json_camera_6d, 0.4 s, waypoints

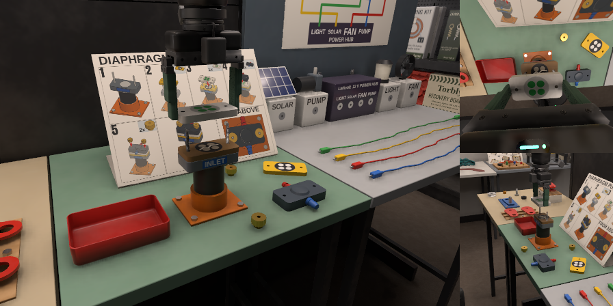R -42 -77 522, -1 92 40, 87 -19 46, 103. Camera 340, 1 -92 -40
{"arm": {"position": [-0.042, -0.077, 0.522], "rotation": [-0.496, -0.354, 0.793, 0.868, -0.189, 0.459], "gripper": 0.103}}

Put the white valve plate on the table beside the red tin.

{"arm": {"position": [-0.061, -0.023, 0.466], "rotation": [-0.496, -0.352, 0.794, 0.868, -0.189, 0.459], "gripper": 0.093}}
